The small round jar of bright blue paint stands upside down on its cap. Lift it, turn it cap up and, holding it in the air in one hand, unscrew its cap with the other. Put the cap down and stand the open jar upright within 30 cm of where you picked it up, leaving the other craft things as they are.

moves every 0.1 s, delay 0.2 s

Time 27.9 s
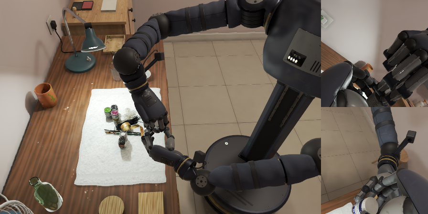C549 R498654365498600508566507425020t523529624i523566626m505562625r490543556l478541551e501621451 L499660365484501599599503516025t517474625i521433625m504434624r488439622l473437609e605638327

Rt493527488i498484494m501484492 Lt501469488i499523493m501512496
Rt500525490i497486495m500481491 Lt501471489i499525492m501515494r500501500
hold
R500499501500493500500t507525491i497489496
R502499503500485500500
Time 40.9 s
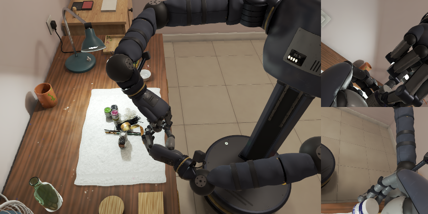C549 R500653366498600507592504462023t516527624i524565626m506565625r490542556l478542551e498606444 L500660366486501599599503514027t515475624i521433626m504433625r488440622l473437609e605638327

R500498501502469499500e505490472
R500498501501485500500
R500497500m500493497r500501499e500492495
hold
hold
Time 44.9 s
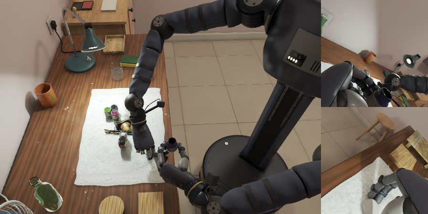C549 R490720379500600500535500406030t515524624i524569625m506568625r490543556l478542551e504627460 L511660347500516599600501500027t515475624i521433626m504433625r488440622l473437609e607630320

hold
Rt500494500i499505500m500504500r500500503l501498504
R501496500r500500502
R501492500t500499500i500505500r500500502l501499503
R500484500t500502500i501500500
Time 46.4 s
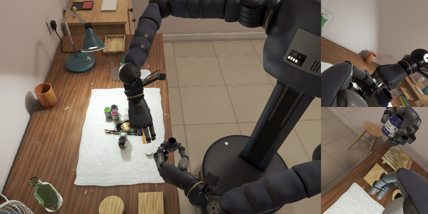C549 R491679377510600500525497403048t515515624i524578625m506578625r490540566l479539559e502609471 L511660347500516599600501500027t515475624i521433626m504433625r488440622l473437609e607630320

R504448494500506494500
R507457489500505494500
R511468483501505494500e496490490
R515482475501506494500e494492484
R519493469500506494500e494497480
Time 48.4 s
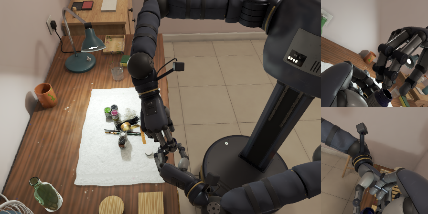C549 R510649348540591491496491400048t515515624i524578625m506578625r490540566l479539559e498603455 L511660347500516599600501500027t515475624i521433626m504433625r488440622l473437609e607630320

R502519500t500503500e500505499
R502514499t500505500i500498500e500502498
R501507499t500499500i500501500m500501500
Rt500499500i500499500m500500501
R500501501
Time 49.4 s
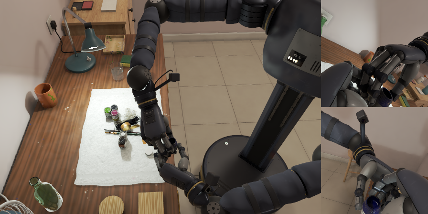C549 R510659349544589487495488401036t515521624i523572625m506573625r490540566l479539559e499608456 L511660347500516599600501500027t515475624i521433626m504433625r488440622l473437609e607630320

Rt500499500i500496500m500495500
Ri500496500m500495500
Ri500496500m500494500
Ri500496500m500494500
Ri500498500m500499499
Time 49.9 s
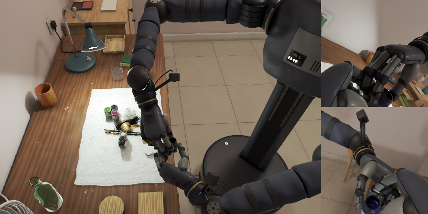C549 R510659349544589487495488401030t515521624i524566625m506566626r490540566l479539559e499608456 L511660347500516599600501499027t515475625i522433626m504433625r488440622l473437609e607630320

Rt501507499m500498498
Rt501513498i499497499m500495498r500500497l500501498
Rt501516497i499494498m499492497l501500497
Rt501514497r500500497l501500497
Rt501514497i499492498m499491497r500500497l501500498
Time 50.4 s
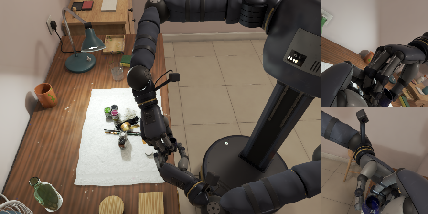C549 R510659349544589487495488401027t515523624i523565625m507565625r490541564l479539558e499608456 L511660347500516599600501500027t515475625i522434626m504433625r488440622l473437609e607630320

Rt500510498i499494499m500493498l500500498
Rt500511498r500500497l500500498
Rt501514497i499493498m500492497l500500498 Lt502488497i499507498m500503499
Rt500510498i500495498m500494498r500501497l500501498 Lt501496499i500502499m500501499
Rl500501498 Lt500501500i500499500m500499500r500499500l500499500
Rr500501498 Lt500502500i500498500m500498500r500497500l500497500
Ri499495499r500501498l500501499 Lt500503500i500497500m500497500r500496500l500496500
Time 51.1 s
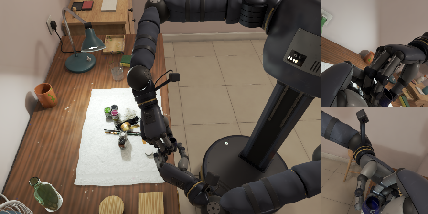C549 R510659349544589487495488401026t515523624i524564625m506564626r490540559l479540553e499608456 L511660347500516599600501500028t515475625i522433626m503433625r488440622l473437609e607630320

Lt500504500i500496500m500496500r500495500l500495500
Lt500508499i500490499m500490500r500488500l500487500
Rt501510498r499501499l500501499 Li499492499m500493500l500488500
Lt500504500r500490500l500491500
Lt500501500i499496500l500496500
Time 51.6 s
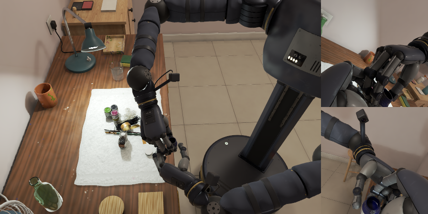C549 R510659349544589487495488401026t515523624i524564625m506564626r490542556l478541551e499608456 L511660347500516599600501500040t515481625i522427626m503426625r488432622l473429609e607630320

Lt500502500i499494500m501497500r500494500l500495500
R501499501 L500501499t500509500i499486500m501490500r500488500l500490500
R501497501 L500502496500499500500i500486500l500491500
R500494502 L501505492500497500500i500493500m500494500
R499492503 L502507487500496500500i501501500l500499500
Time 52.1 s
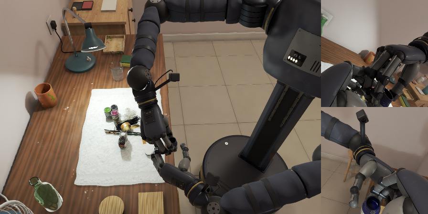C549 R510659349544589487495488401026t515523624i524564625m506564626r489543556l478542551e499608457 L511660347500516599600501500056t515488624i520416625m504418625r487418622l472415609e606630320

R498490505499502500500 L505508483500496500500i501504500
R495488507500504500500 L509507480500495500500i500503500
R486490510501509500500 L515504478500494500500
R476493512501515500500 L521502476500494500500
R467498514501523501500 L526500475500494500500
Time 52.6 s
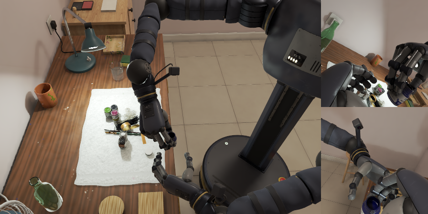C549 R509654351544589486492488401026t515523624i524564625m506564626r489543556l478542551e499606460 L513664339493516598600501507067t515494624i521411625m504412625r487411622l472410609e610632317

R461504516501529501500 L528499475500494500500
R463512516502531500500t501511498 L528499475500495500500
R469520514502530500500t501513497i499494498m500493497 L527499477500495500500
R477526509501528501500t501515497i499493498m500492497 L522499480500496500500
R485531506501526501500 L518499484500497500500
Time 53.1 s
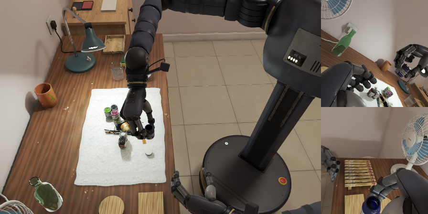C549 R491655358533590471450490414026t515523624i524564625m506564626r489543556l478542551e502603471 L526664326482516597598501518067t515494624i521412625m504412625r487411622l472410609e630632303

R490534505501525500500e501522497 L515499487500498500500
R492541504502528500500 L512499489500498500500
R492549504502532501500 L508499492
R494552503501533501500 L504500496
R495553502501532501500
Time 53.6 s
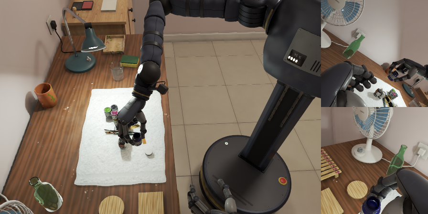C549 R481673362515591461414492450026t515523624i524564625m507564625r489543556l478542551e503610471 L535663317476517596597501525067t515494624i521412625m504412625r487411622l472410609e642631298

R496550501501527501500
R498546501501521500500e504528472
R499540502501514500500e504521477 L501500501
R500534501501507501500
R500528500t502514497m499493498
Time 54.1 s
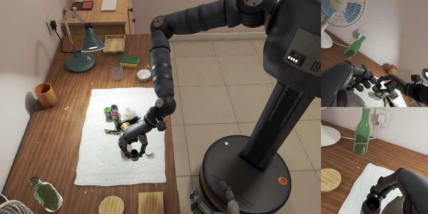C549 R477701363493591460400492500026t515523624i524564625m507564625r489543556l478542551e504628457 L536663316476516596597501525067t515494624i521412625m504412625r487411622l472410609e642631297

R500522500t502513497i499494498
R500515500t502511498i499495499m500494498
R501510501t501511498
R501505500m500495498
R500503500
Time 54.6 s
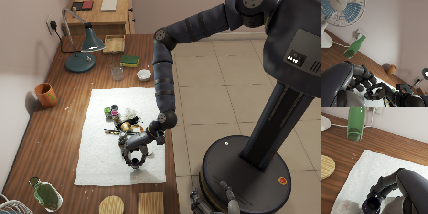C549 R477715363490592461401491506026t515523625i524564625m506564626r489543556l478542551e507636452 L537664316476516596597501525067t515494624i521412625m504412625r487411622l472410609e643631297

R500501500
hold
hold
Rt500510498i499495499
Rt500505499i500498499m500498499
Rt500499500i500501500m500501500
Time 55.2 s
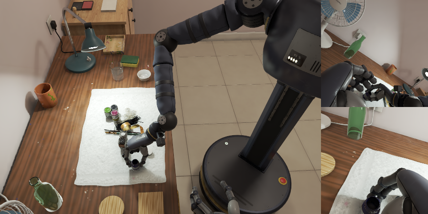C549 R477717363490592461401491506026t515523625i524564625m506564626r489543556l478542551e507637451 L537664316476516596597501525067t515494624i521412625m504412625r487411622l472410609e643631297

Rt500498500i500502500m500502500
Rt500497500i500503500m500503500
Rt500496500i500504500m500504500
Rt500493500i500510500m500511500r500498502l500499501
Rt500497500r500498506l501498505
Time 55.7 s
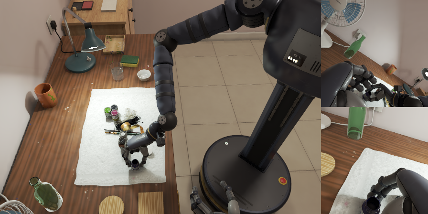C549 R477717363489592461401491506032t515520625i524567625m506567626r489543556l478542551e507637452 L537664316476516596597501525067t515494624i521412625m504412625r487411622l472410609e643631297

Rr501498505l501499504
Rt500501500l501498504
Rr500501504l501498503
R500498500t500496500i500505500m500505500r500500504l501499503
R500495500r500501503l500500502
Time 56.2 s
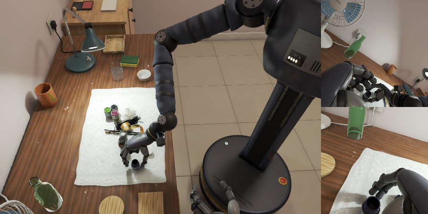C549 R477717363490592461401491506045t515516625i524576626m506577626r490540561l479539556e507637452 L537664316476516596597501525067t515494624i521412625m504412625r487411622l472410609e643631297

R500490500r500500502
R501484500t500499500i500501500m500500499l500500501
R502477501t500493500i500507500m500506500l500500501e495488505
R503471503e494484508
R508466506m500505500e495484513
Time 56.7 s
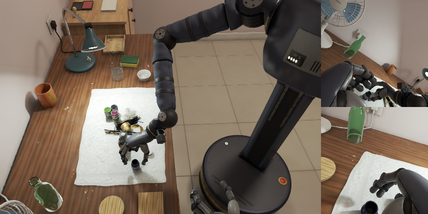C549 R477711363489592461401491506054t515512625i524581626m506581625r490540566l479539559e506635453 L537664316476516596597501525067t515494624i521412625m504412625r487411622l472410609e643631297

R512461510e495482517
R514460512
R515463512 L500499500500499500500
R512472509
R507482505
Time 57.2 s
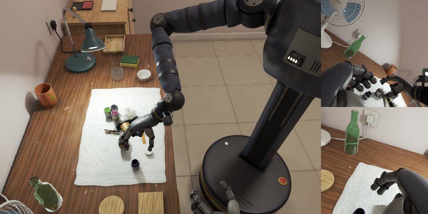C549 R483691368489591461401491506067t515506625i524588626m506588626r490540566l478539559e503626461 L536664316475516596597501525067t515494624i521412625m504412625r487411622l472410609e643631297

R503491502
hold
hold
hold
hold
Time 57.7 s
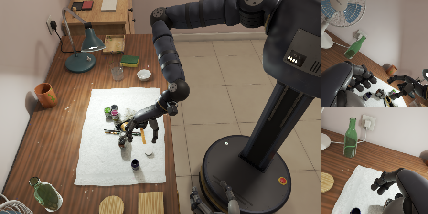C549 R486684370489592461401491506067t515506625i524588626m506588625r490540566l478539559e503622465 L536663316475516595597501525067t515494624i521412625m504412625r487411622l472410609e643631297

hold
hold
hold
hold
hold
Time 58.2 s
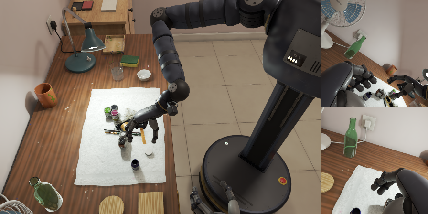C549 R486684370490592461401491506067t515506625i524588626m506588625r490541566l478539559e503622465 L536663316475516595597501525067t515494624i521412625m504412625r487411622l472410609e643631297

done
